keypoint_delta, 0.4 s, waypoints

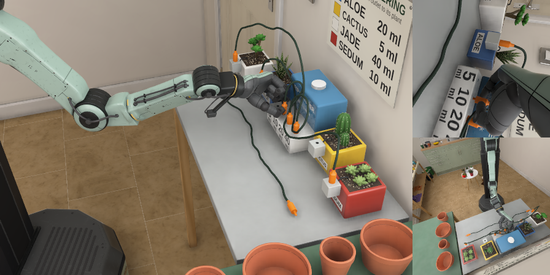R 189 831 1196, 80 49 -33, 39 -2 92, 1, tips 22 42 128, 24 69 130, 8 54 76, -14 52 68. Camera 907, -3 61 79, 100 5 0

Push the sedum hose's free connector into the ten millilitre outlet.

R499511497503500507499499499t502520489i505479487m500500500r500500500
